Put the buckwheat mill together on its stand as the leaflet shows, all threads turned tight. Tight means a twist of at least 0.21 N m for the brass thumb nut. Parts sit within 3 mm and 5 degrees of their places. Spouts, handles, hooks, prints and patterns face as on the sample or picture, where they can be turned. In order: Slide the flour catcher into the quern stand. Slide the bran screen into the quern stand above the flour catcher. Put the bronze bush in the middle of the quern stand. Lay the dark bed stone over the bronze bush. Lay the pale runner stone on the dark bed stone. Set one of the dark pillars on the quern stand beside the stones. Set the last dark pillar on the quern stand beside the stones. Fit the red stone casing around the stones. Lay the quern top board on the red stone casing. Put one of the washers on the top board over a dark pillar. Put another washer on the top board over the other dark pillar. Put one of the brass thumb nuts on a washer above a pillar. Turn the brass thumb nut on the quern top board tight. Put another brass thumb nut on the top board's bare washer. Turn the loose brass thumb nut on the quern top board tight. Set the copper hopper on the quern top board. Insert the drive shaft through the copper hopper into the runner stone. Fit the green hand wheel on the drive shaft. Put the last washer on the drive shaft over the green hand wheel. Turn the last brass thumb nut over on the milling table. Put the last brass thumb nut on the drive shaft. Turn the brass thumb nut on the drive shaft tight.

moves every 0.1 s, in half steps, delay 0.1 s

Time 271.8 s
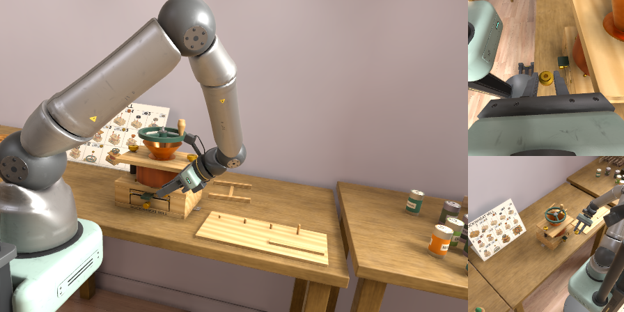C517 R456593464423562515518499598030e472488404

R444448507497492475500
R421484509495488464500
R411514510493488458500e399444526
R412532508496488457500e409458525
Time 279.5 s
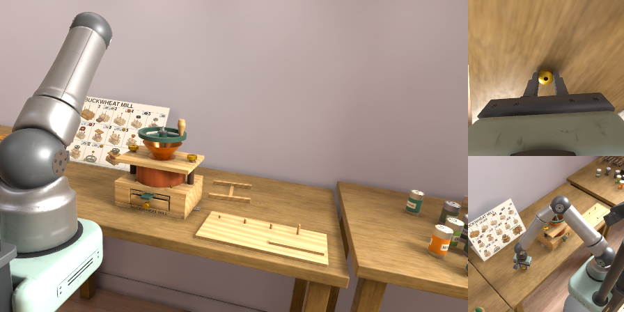C517 R360625511500600500471500596029e407499474

hold
hold
R506482499500494500500
R513464499500484500500e528482485
R530450498500464500500e549478479
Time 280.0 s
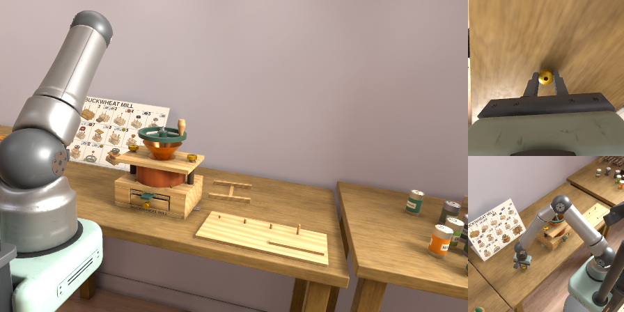C517 R361621511500600500466500594029e410497472

R547444497500444500500
R554438496500434500500
R555438495498430499500
R555438495498430499500e569480461
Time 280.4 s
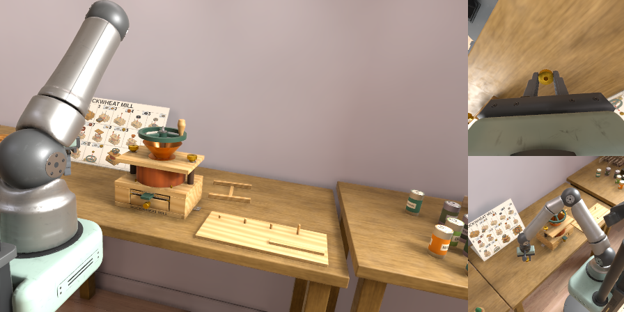C517 R372607510501600500426500568029e424490464

R555438495497430501500
R557436496499430502500
R557436496500430500500
R557438496500428500500e559490455
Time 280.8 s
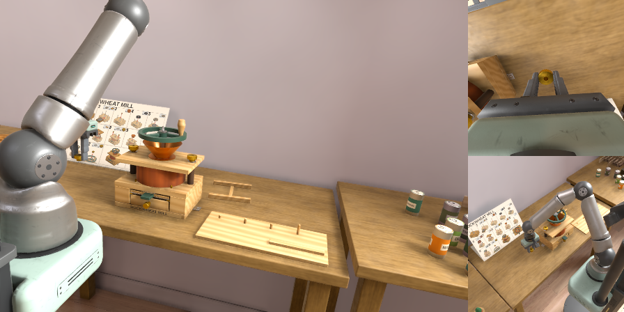C517 R385593509500600500402500521029e438486454

R557438496500428500500e560496457
R558438494500430500500e557498455
R555438495500430500500e554502456
R559440497498428499500e556508460
